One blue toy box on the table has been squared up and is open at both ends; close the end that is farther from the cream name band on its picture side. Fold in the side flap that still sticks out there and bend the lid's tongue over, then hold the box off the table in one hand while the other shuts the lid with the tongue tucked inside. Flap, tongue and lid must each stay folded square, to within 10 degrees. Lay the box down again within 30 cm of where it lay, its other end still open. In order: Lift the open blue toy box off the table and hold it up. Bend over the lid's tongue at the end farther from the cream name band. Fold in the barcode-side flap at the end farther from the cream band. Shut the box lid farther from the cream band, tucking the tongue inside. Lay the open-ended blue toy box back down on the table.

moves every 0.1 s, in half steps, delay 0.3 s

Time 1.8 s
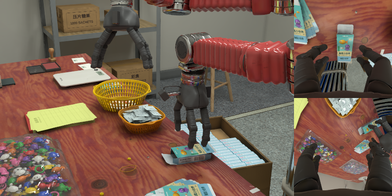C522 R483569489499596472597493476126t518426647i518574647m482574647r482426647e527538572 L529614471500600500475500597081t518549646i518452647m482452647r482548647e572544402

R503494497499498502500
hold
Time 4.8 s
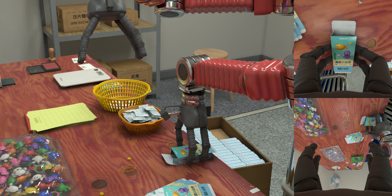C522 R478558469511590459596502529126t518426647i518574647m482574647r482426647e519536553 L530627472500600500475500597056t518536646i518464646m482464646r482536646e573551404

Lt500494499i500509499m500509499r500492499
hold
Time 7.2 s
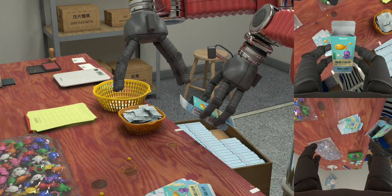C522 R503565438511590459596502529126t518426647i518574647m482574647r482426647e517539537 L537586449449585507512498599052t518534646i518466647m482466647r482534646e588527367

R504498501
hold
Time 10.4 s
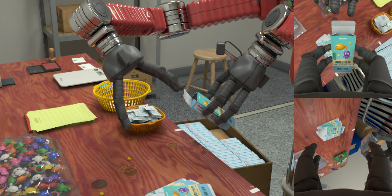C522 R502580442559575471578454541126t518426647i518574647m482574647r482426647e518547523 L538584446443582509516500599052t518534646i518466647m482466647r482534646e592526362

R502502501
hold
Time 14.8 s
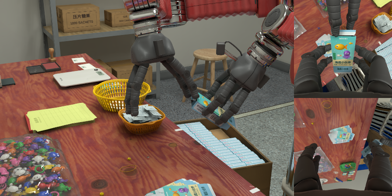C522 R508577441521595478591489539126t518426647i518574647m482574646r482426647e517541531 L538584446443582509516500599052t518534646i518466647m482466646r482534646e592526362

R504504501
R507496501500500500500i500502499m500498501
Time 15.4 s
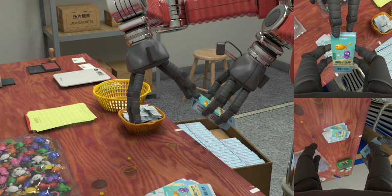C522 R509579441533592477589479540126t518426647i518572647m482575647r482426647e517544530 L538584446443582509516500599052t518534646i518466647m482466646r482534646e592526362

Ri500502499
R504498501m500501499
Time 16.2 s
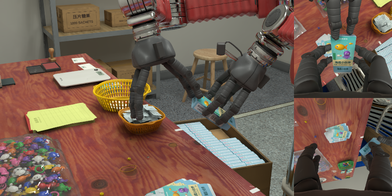C522 R510578441527594477590484540126t518426647i518574647m482574646r482426647e517543530 L538584446444582509516500599052t518534646i518466647m482466646r482534646e592526362

R477472509500500503500i500499500 L502498501
R468470520 L499504507501496496500
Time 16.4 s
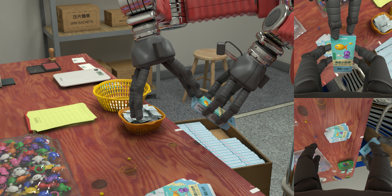C522 R510577441527594477590484540126t518426647i518575646m482574646r482426647e517543530 L538584446443582509516500599052t518534646i518466647m482466646r482534646e592526362

R461470530 L496510515501492490500
R454468542 L490518528500488482500
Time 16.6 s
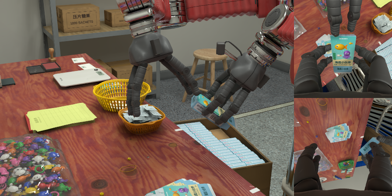C522 R508575441526594477591484540126t518426647i518576646m482574646r482426647e517542530 L538584446443582509516500599052t518534646i518466647m482466646r482534646e592526362

R450468550 L488526539501484474500
R451468552 L485530545502482470500
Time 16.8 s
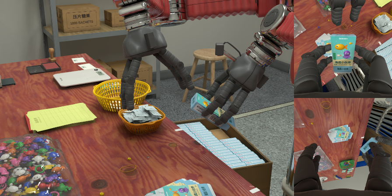C522 R504572444526594477591485540126t518426647i518574646m482574646r482426647e517540531 L538585447445583509514499599052t518534646i518466647m482466646r482534646e592526363

R449468554 L484534547503480469500
R449468554 L483536548503478469500
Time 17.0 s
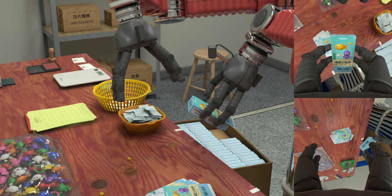C522 R499569448526594477591485540126t518426647i518574646m482574646r482426647e517538533 L537588450451587506509498600052t518534646i518466647m482466646r482534646e588527367

R448468553 L484540547501478467500
R452468548e503466518 L485552545502480470500
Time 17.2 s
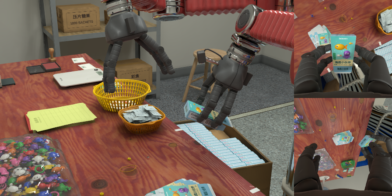C522 R494566454526594477591485540126t518426647i518574646m482574646r482426647e517536535 L535591455461592504502497600052t518534646i518466647m482466646r482534646e583529373

R457472545e503466515 L486566541502482473500
R466476537e501474508 L486584538501484474500
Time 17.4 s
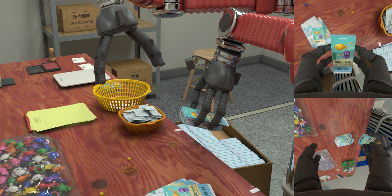C522 R488563460526594477591485540126t518426647i518574646m482574646r482426647e517534537 L533596460473596502493496600052t518534646i518466647m482466646r482534646e579531381

R479486524 L487590534501486477500
R490490512 L491586526501488483500i500509498
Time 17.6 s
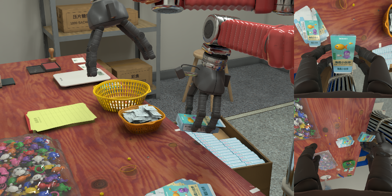C522 R483560465526594477591485540126t518426647i518574646m482574646r482426647e517531539 L532602465483599501486497599052t518534646i518466647m482466646r482534646e576535388

L493568518501492490500
L498548509501496496500
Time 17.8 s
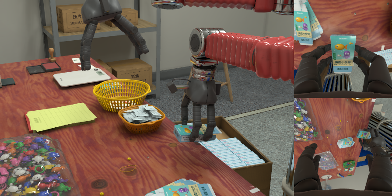C522 R479558468526594477591485540126t518426647i518574646m482574646r482426647e517528540 L531612469493600500480499598052t518534646i518466647m482466646r482534646e574540395

R503498500 L500528503
L502516501
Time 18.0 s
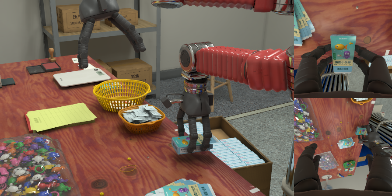C522 R478558469526594477591485540126t518426647i518574646m482574646r482426647e517527540 L530621471499600500476500597052t518534646i518466646m482466646r482534646e573546401

L502508501
hold
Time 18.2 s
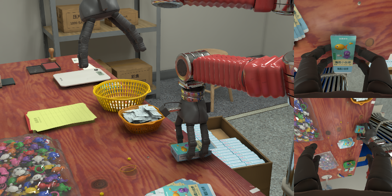C522 R478558469526594477591485540126t518426647i518574646m482574646r482426647e517527540 L530626472501600500475500597052t518534646i518466646m482466646r482534646e573550404

hold
hold
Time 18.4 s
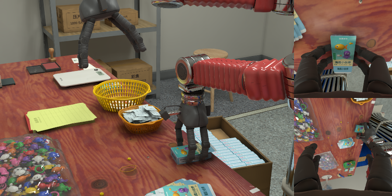C522 R478558469526594477591485540126t518426647i518574646m482574646r482426647e517527540 L530627472501600501475500597052t518534646i518466646m482466646r482534646e573551404

Lt500497500i500504500m500504500r500496500
Lt500499500i500500501m500501500r500499500
Lt500501500i500499500m500499500r500501500
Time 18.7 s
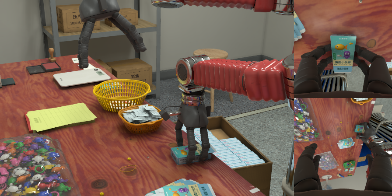C522 R478558469526594477591485540126t518426647i518574646m482574646r482426647e517527540 L530628472500600501475499597052t518534646i518466646m482466646r482535647e573552404

hold
Lt500501500i500499500m500499500r500501500
Lt500501500i500499500m500499500r500501500
Lt500505500i500495500m500495500r500505500
Lt500508500i500492500m500492500r500508500
Lt500510500i500490500m500489500r500510500
Lt500511500i500489500m500489500r500511500
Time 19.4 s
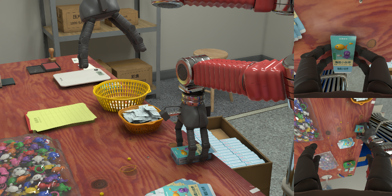C522 R478558469526594477591485540126t518426647i518574646m482574646r482426647e517527540 L530628472500600501475500597056t518536647i518464647m482464646r482536647e573552404

Lt500511500i500488500m500488500r500511500
Lt500510500i500489500m500489500r500511500
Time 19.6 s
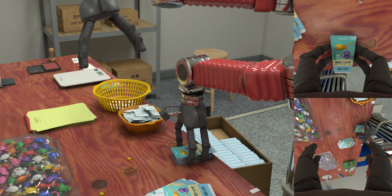C522 R478558469526594477591485540126t518426647i518574646m482574646r482426647e517527540 L530628472500600501475500597064t518540647i518460647m482460646r482540647e573552404

hold
hold
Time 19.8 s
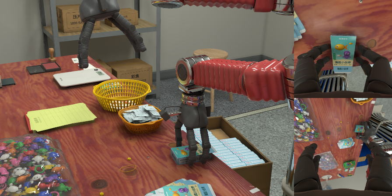C522 R478558469526594477591485540126t518426647i518574646m482574646r482426647e517527540 L530628472500600501475500597078t518547647i518454647m482453647r482547647e573552404

hold
Lt500501500
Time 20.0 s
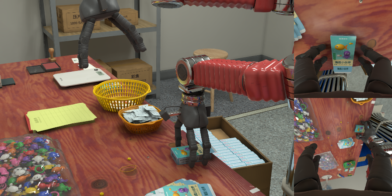C522 R478558469526594477591485540126t518426647i518574646m482574646r482426647e517527540 L530628472500600501475500597092t518554647i518446647m482446647r482553647e573552404

hold
hold
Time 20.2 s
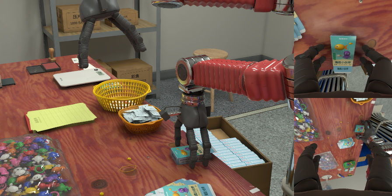C522 R478558469526594477591485540126t518426647i518574646m482574646r482426647e517527540 L530628472500600501475500597098t518557647i518443647m482443647r482557647e573552404

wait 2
L502494501
L502488501
L502476501
L500462500
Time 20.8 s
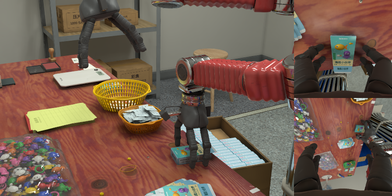C522 R478558469526594477591485540126t518426647i518574646m482574646r482426647e517527540 L530628472500600501475500597099t518558647i518443647m482443647r482557647e573552404

L500448500
L503436500
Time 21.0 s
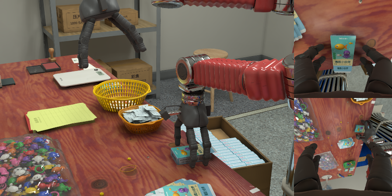C522 R478558469526594477591485540126t518426647i518574646m482574646r482426647e517527540 L530627472500600501475500597099t518558647i518443647m482443647r482557647e573551404

L503426500
L502424501
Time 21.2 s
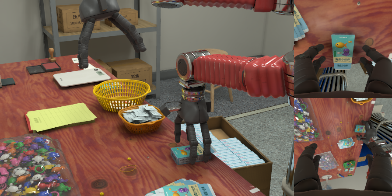C522 R478558469526594477591485540126t518426647i518574646m482574646r482426647e517527540 L530623472500600501475499597099t518558647i518443647m482443647r482557647e573549404

L500432500
L502452501
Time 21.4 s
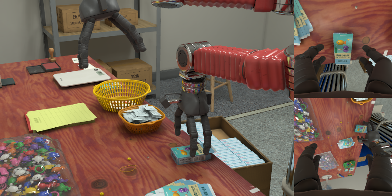C522 R478558469526594477591485540126t518426647i518574646m482574646r482426647e517527540 L530617472500600501475499597099t518558647i518443647m482443647r482557647e573546403

L502472501
hold
